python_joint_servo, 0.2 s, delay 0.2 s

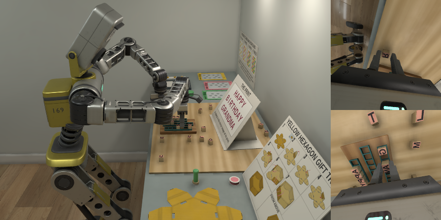R joints 83 4 -84 72 -98 93 76, 472 37 59, -1 0 -100, -14 -99 0, 19. L joints 112 50 -125 116 -85 68 151, 392 216 42, 0 0 -100, 100 0 0, 28. Torso joints 357. Base. Camera 223 -1328 790, 11 90 -43, 99 -14 -3
right.servo_j([1.449, 0.066, -1.471, 1.261, -1.711, 1.625, 1.326])
right.gripper.move(0.019)
left.servo_j([1.961, 0.868, -2.190, 2.028, -1.481, 1.186, 2.632])
left.gripper.move(0.028)
torso.move(0.357)
base.move(0.000, 0.000, 0.000)

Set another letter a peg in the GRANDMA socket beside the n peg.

right.servo_j([1.431, 0.070, -1.480, 1.264, -1.725, 1.604, 1.335])
right.gripper.move(0.014)
left.servo_j([1.941, 0.864, -2.197, 2.024, -1.502, 1.167, 2.639])
